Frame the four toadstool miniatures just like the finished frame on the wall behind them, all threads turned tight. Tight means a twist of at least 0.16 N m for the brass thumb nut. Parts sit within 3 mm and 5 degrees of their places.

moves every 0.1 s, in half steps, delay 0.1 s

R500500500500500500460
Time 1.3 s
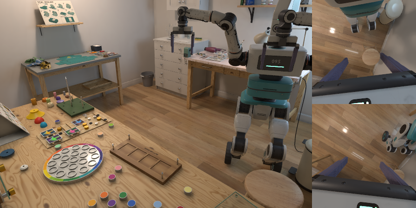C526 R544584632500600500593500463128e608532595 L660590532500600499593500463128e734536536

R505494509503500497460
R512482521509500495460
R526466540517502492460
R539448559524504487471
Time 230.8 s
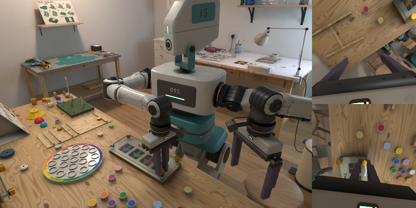C526 R502644401500600500409500459022e453582458 L568627373499600501470499595128e634584399

R498502499500604500500
R498502499500604500500
R498502499500602500500
R498502499500602500500
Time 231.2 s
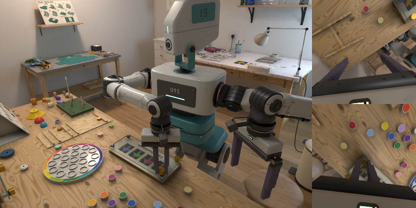C526 R502644401500600500404500526022e453580459 L568627373499600501470499595128e634584399

R498502499500604500500
R498502499500604500500
R498502499500602500500
R498502499500602500500
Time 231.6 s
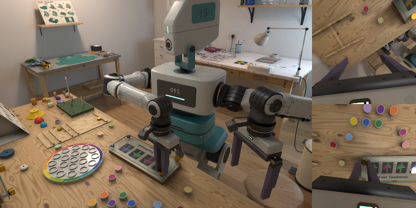C526 R502644401500600500459500591022e454578459 L568627373499600501470499595128e634584399

R498502499501604498500
R498502499501604498500
R498502499500602500500
R498502499502596501510
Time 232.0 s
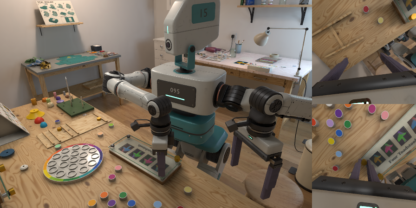C526 R502644401501600500536500593022e454576459 L568627373499600501470499595128e634584399

R498502499502560501508
hold
R500500500500502500500
R502500501500492500500
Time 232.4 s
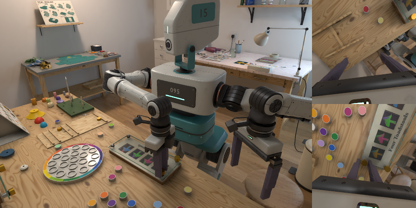C526 R502644401500600500551500586030e455575459 L568627373499600501470499595128e634584399

R500500500500454500500
R499500502500414500500
R499500502500396500500
R500500500500392500500
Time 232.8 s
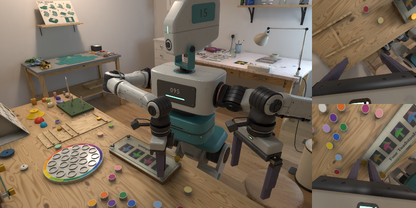C526 R502644401501600500489500599030e454577459 L568627373499600501470499595128e634584399

R501500498500392500500
R500500500498394499500
R500500500498394499500
R500500500499392502500
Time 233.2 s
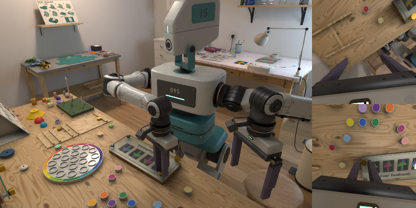C526 R502644401501600500426501568030e453579459 L568627373499600501470499595128e634584399

R500500500500392500500
R500500500500394500500
R498500499498394499500
R502500501500392500500
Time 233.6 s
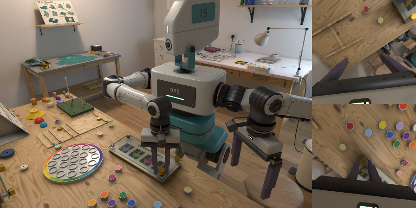C526 R502644401501600500402501482030e453581458 L568627373499600501470499595128e634584399

R500500500500392500500
R500500500500394500500
R500500500500394500500
R500500500500392500500
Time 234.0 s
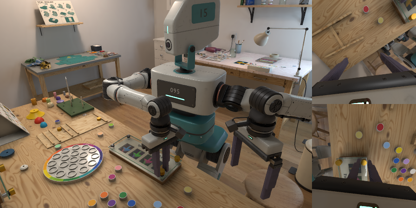C526 R502644401500600500447500415030e453583458 L568627373499600501470499595128e634584399

R500500500500392500500
R500500500500394500500
R500500500500394500500
R500500500500392500500
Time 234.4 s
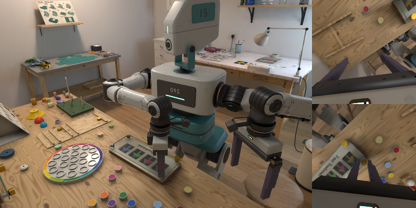C526 R502644401500600500526500403030e453585458 L568627373499600501470499595128e634584399

R500500500498392499500
R500502500498394499500
R500502500500394500500
R500500500500392500500
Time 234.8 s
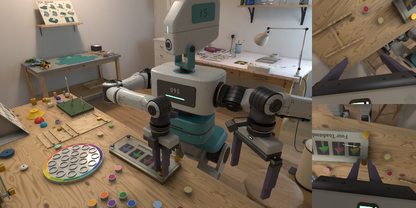C526 R502644401501600500583499444030e453586458 L568627373499600501470499595128e634584399

R500500500500392500500
R500500500499394502500
R500500500499394502500
R500500500500400500500
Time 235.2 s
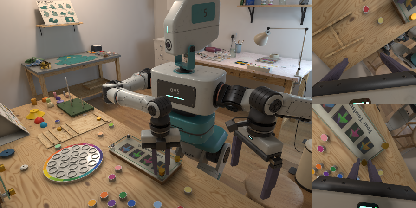C526 R502644401500600500597500523030e453587458 L568627373499600501470499595128e634584399

R500500500500438500500
hold
hold
R500500500500500500482
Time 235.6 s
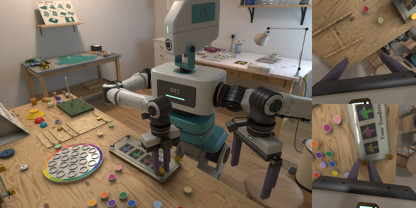C526 R502644401501600500587500549030e453587458 L568627373499600501470499595128e634584399

hold
hold
hold
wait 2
R500500500500546500500
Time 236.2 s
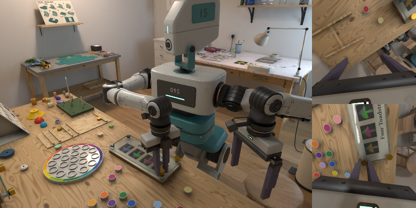C526 R502644401501600500587499549022e453587458 L568627373499600501470499595128e634584399

R500500500500592500500
R500500500500606500500
R498500499500606500500
R498500499500606500500
